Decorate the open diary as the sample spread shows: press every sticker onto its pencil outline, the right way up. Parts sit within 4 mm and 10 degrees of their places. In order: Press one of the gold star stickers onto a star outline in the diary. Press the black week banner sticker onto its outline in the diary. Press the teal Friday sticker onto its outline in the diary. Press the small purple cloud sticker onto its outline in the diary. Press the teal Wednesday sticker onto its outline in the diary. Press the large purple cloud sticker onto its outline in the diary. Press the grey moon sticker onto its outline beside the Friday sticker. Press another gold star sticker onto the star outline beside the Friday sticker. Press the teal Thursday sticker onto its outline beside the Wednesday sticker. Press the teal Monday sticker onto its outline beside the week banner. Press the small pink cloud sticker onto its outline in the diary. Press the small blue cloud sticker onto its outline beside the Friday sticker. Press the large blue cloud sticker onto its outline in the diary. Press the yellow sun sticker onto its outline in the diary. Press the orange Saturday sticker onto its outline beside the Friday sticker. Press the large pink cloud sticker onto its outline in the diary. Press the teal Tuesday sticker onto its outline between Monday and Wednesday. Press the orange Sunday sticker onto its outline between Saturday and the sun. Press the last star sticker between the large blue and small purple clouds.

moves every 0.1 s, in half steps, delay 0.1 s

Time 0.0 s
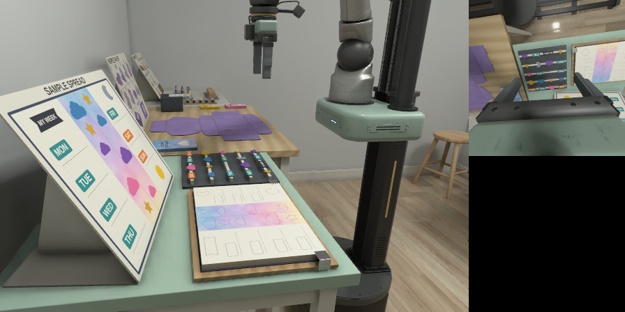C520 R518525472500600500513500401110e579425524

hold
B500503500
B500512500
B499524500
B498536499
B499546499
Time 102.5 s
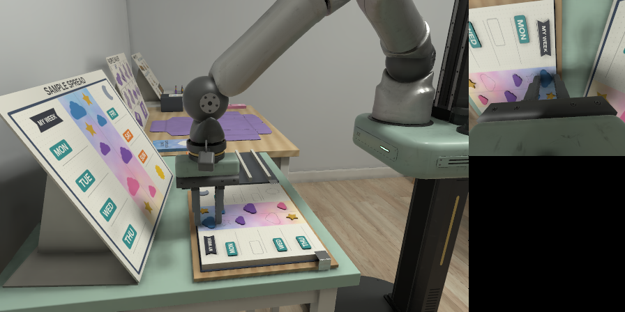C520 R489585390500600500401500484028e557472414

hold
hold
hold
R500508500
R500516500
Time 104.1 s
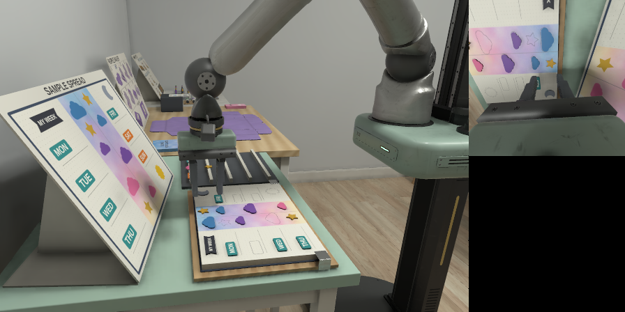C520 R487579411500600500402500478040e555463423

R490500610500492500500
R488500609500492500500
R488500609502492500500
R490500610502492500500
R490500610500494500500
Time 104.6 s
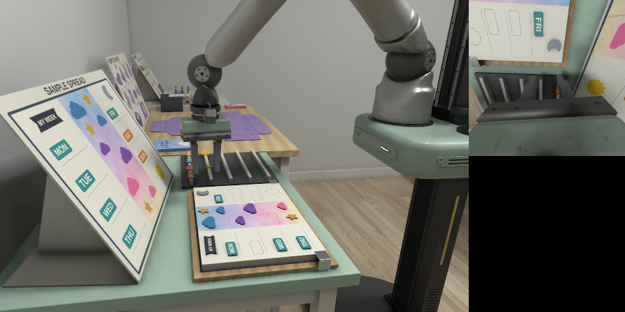C520 R483579442499600500404500471040e549457439

R490500610500494498500e478496554
R490500610500492498500e478498554
R491500608500492500500
R490498610500492500500
R491500606500492500500
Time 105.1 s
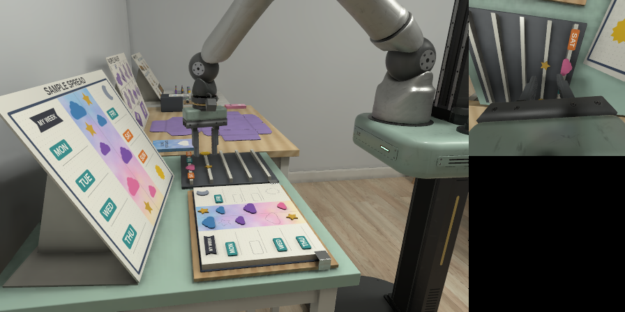C520 R481579472500600500407500464040e542455455

R492508594500494500500
R494514576502494500500
R495516550
R497518526
R499512510
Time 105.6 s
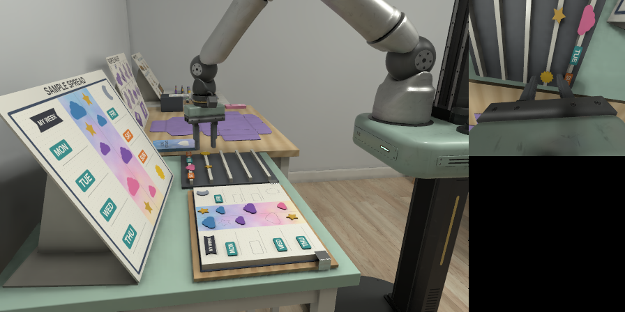C520 R479582493500600500409500459040e538458468

hold
hold
R498510500
R498518500
R500516500
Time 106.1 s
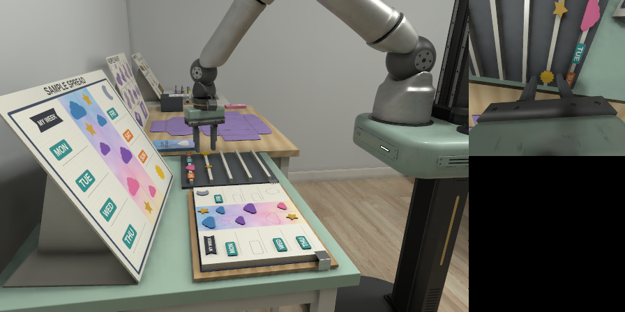C520 R479584493500600501409500459040e536459469

R500508500
hold
hold
R500500500500498500486
hold
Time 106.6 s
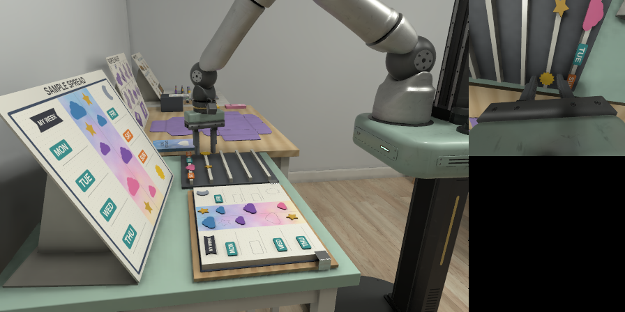C520 R478586493500600501409500459040e535461469

hold
hold
R500498500
R500488500
R502478496
R514474477
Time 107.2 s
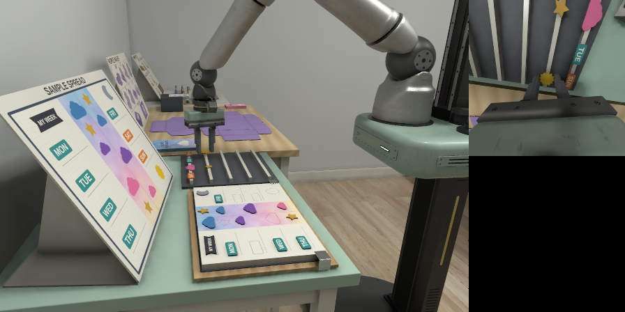C520 R479584493500600501409500459030e536460469

R529474457
R541480436
R550488425
R553494419
R553498419
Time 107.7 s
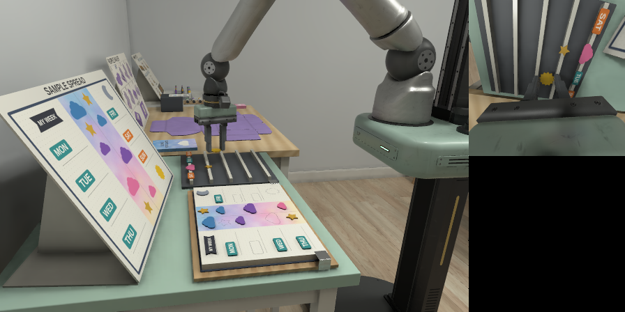C520 R489579478500600501409500459030e544452462

R553500419
R553502419
R553500421
R553500421
R553500419498500500500
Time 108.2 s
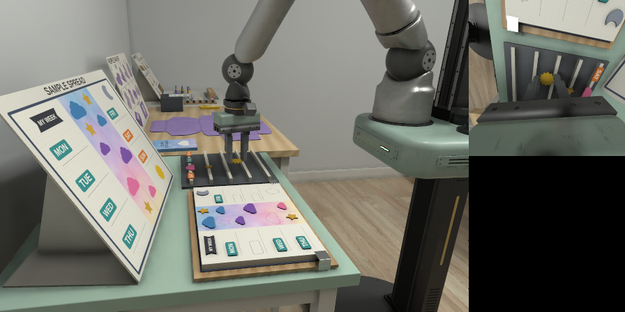C520 R504579456500600501409500459030e553446450

R553502419
R551500419
R551502421
R545512432
R536522445
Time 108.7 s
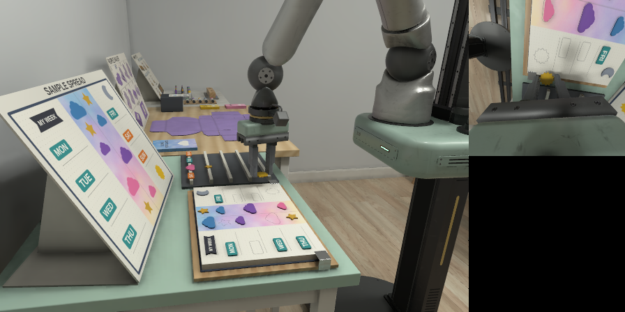C520 R519580432500600500409500459030e565443436

R524524464
R512520481
R505510492
R502504498
hold
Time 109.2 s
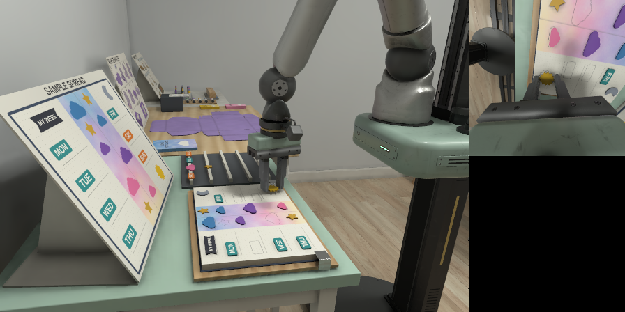C520 R523584427500600500409500459030e565446433

hold
R500504500
R500508500500500500510
R500508500500500500503
R500502500500500500496
R500500500
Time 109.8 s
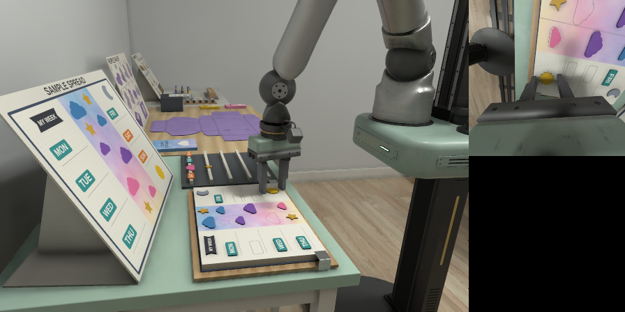C520 R523586427500600500409500459033e564446433

R500498500
R500494500
R500488500
hold
R500498500
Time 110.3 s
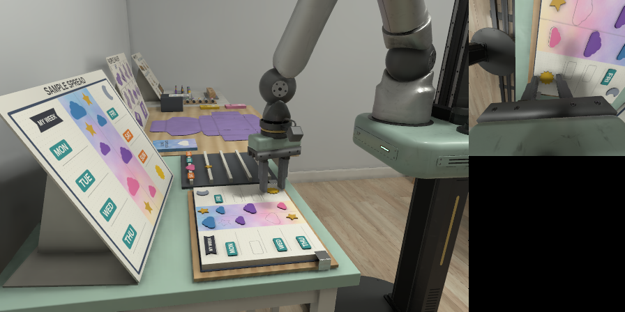C520 R523584427500600500409500459036e565446433

hold
R500500500500500500464
hold
hold
hold
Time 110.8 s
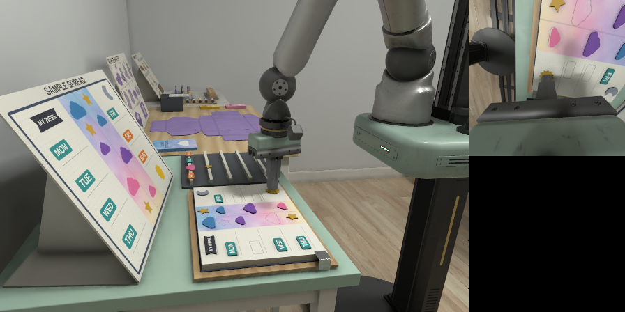C520 R523584427500600500409500459000e565445433

R500504500
R500514500
R500516500
hold
hold
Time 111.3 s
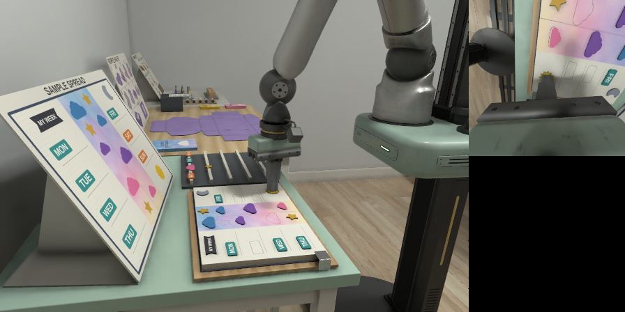C520 R523585427500600500409500459000e564446433

R500496500
R496482502500500500525
R473472511500504500500
R447472525500508500500
R422480534500512500500
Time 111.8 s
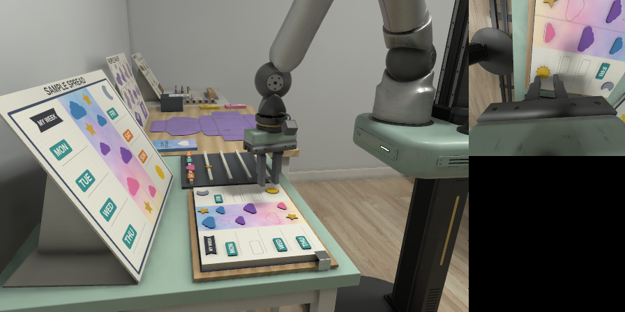C520 R519581428500600500408500461025e565445434

R407488542500514500500
R399496544500516500500
R399498544500516500500
R401500544500516500500
R403502544500514502500
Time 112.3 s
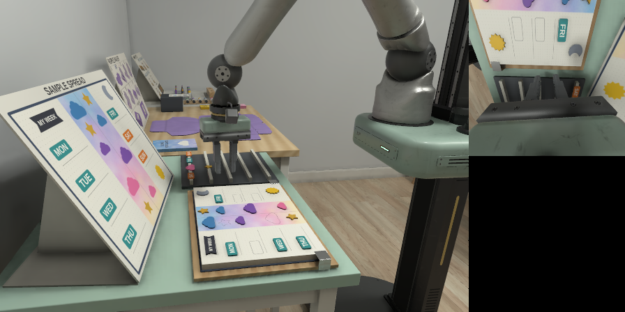C520 R492579440501600500403501474025e554451438

R413506539500512502500
R430512531500510500500
R456518519500508500500
R477518510
R492510503
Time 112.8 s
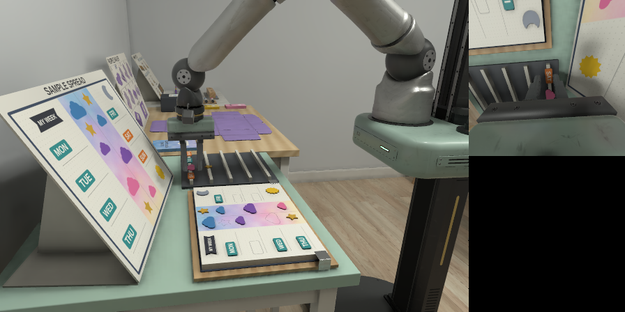C520 R474582448501600500401501484025e542463442

R498504502
hold
hold
R500510500
R500518500
R498516500
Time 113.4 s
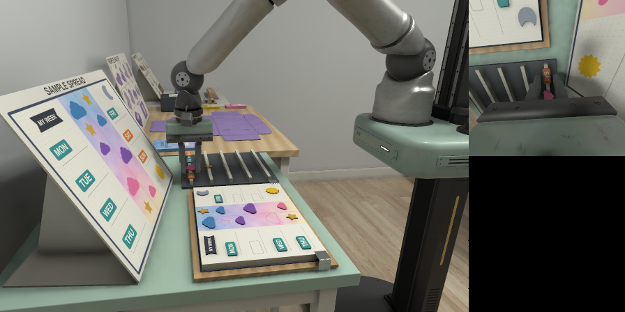C520 R473584449500600500401500484025e541465442

R500508498
R500504498
hold
hold
R502500500500500502486
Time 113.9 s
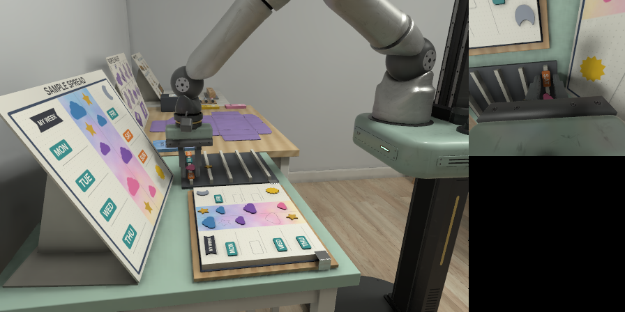C520 R473586448500600500401500484025e540466442

hold
R500500500500500500500
hold
R500498500
R500490500
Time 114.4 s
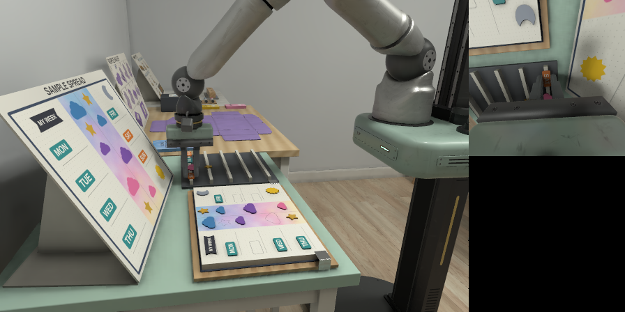C520 R473586448500600500401500484015e540466442

R502480496
R516472484
R532472467
R545480452
R554488441e544476460
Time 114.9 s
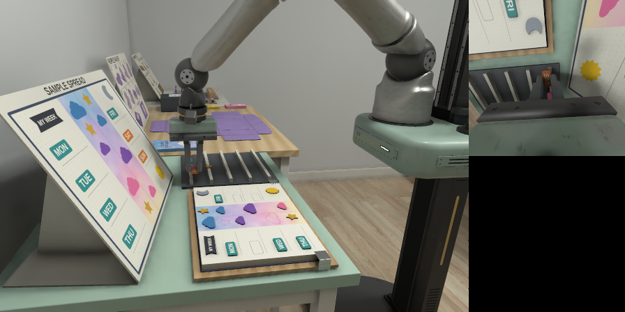C520 R477581445499600500401499484015e544461440

R559494436e545480458
R561500436
R559500438
R559502438
R550512445
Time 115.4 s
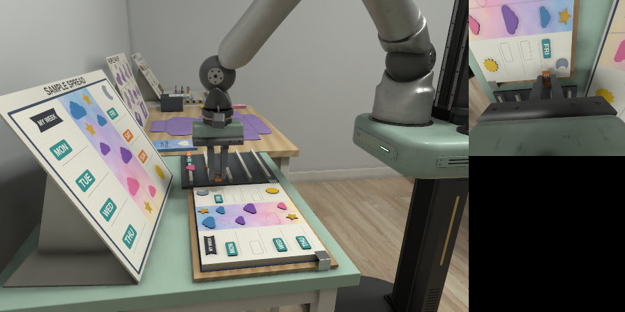C520 R493579428500600500401500484015e556455430

R541522458
R527524473
R514520485
R505512494
hold
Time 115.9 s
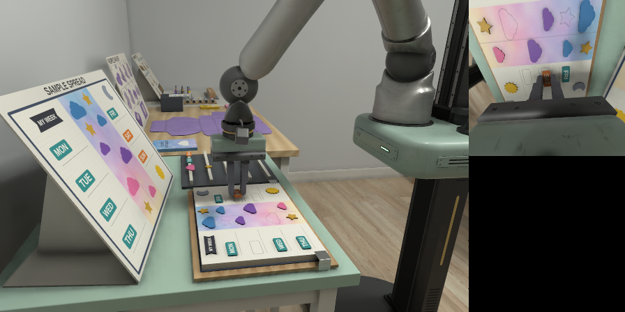C520 R503584418500600500401500484015e561456425

hold
hold
R500506500
R500510500500500500510
R500508500500500500503
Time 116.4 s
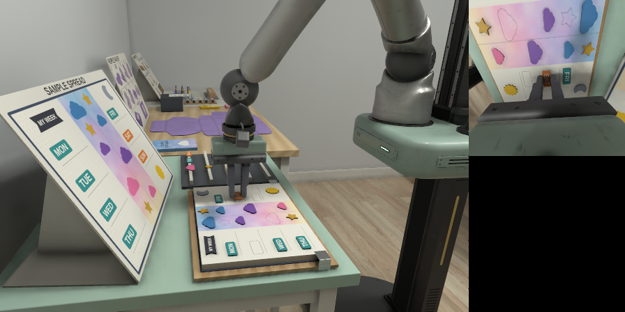C520 R503585417500600500401500484015e560456424

R500502500500500500496
hold
hold
R500494500
R500488500500500500479
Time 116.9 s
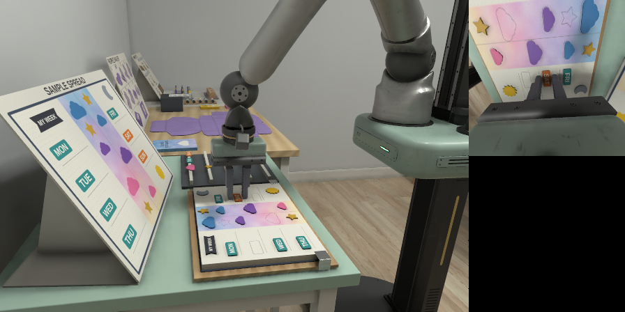C520 R503586417500600500401500484021e560457424

R500490500
hold
hold
R500502500
R500510500
R500516500
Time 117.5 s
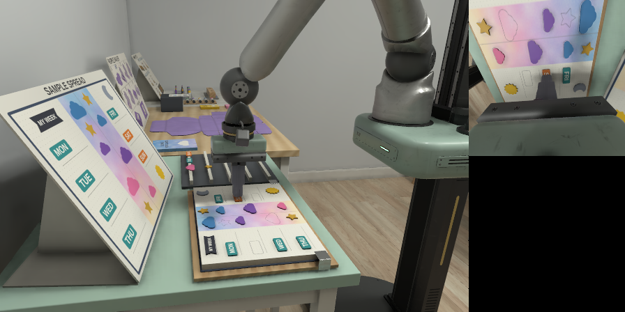C520 R503584417500600500401500484000e560456424

R500512500
hold
hold
R500496500
R498482504500500500533
R486472521
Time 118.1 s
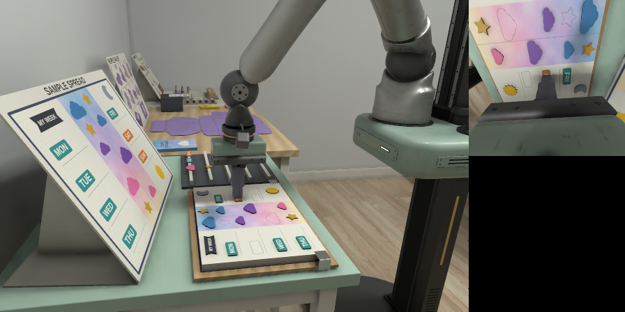C520 R503585417500600500401500484000e560456424

R472472539
R458480558
R452488569
R448496575
R448500575
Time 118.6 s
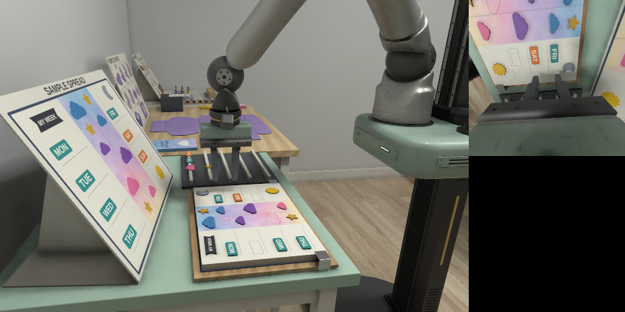C520 R494579430500600500401500484033e556454431

R448500575
R448498575
R450500575
R450502573
R455506564
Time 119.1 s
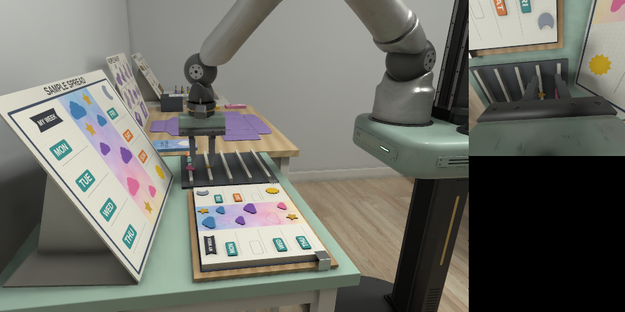C520 R479579450500600500401500484033e545458442

R464514551
R476518534
R488518519
R495510508
hold
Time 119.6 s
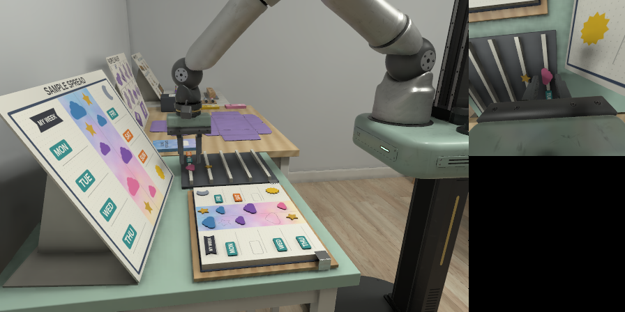C520 R471582462500600500401500484033e538464449

hold
hold
R500510500
R500518500
R500516500
R500508500
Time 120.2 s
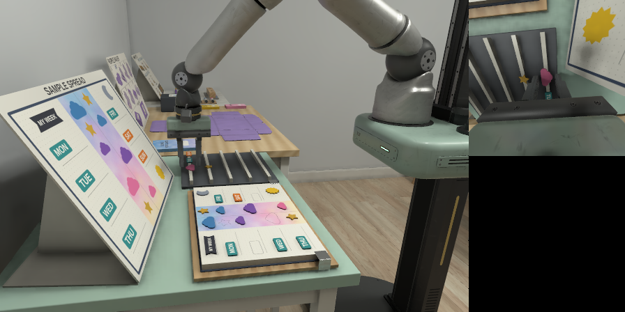C520 R471585463500600500401500484033e537466449

hold
hold
R500500500500500500486
hold
hold
